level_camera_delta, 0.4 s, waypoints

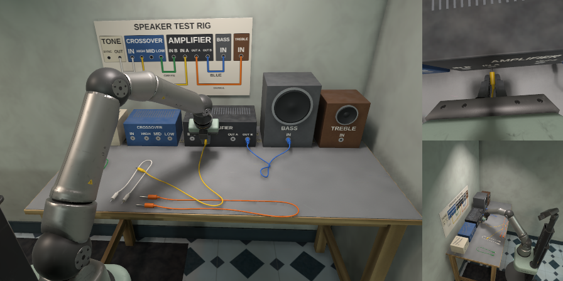R -38 581 1021, 3 88 47, 100 0 -6, 10. Base. Camera 1431, -1 49 87, 100 3 0

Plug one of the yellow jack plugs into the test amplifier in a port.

R500500504500500500490 B500500500
